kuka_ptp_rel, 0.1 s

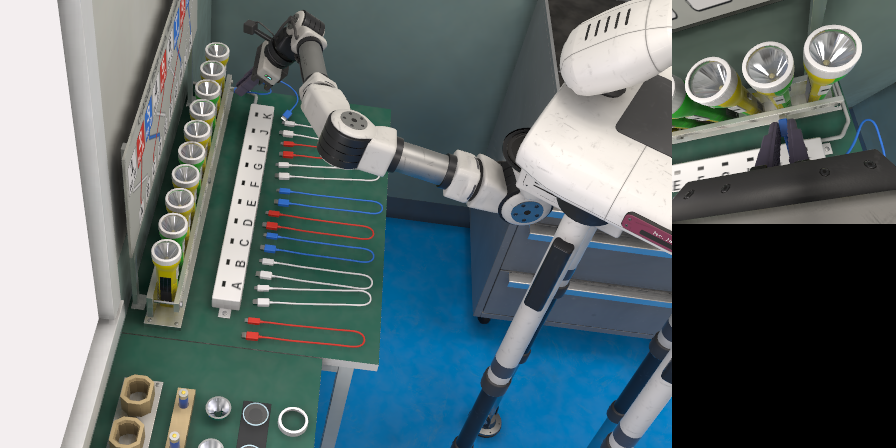R joints -35 103 97 86 112 79 96, 918 -24 908, 51 27 -82, 47 -88 0, 11. Torso joints 561. Base. Camera 24 1297 2285, 28 -60 -75, -84 -53 12

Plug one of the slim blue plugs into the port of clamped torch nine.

GRIP(0.0)
